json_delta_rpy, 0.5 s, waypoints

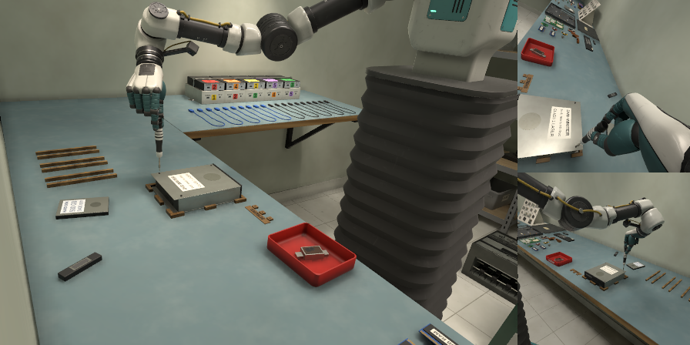R 557 -400 966, 0 15 -99, 62 78 12, 2, tips 22 36 125, 15 62 125, 6 43 66, -9 41 58, -20 38 54. Base. Camera 968 363 1226, -65 -65 -40, -73 67 9

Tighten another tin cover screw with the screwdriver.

{"arm": {"position": {"x": -0.6, "y": -0.2, "z": -6.3}, "rotation": {"roll": 0.0, "pitch": 0.0, "yaw": -2.5}, "grip": 0.00, "thumb": {"thumb_x": -1.5, "thumb_y": 12.2, "thumb_z": -3.8}, "index": {"index_x": 2.0, "index_y": -12.4, "index_z": -3.8}, "middle": {"middle_x": -0.2, "middle_y": -0.1, "middle_z": 0.9}, "ring": {"ring_x": -0.2, "ring_y": 0.2, "ring_z": -0.3}, "little": {"little_x": -0.7, "little_y": 1.3, "little_z": -0.4}}}
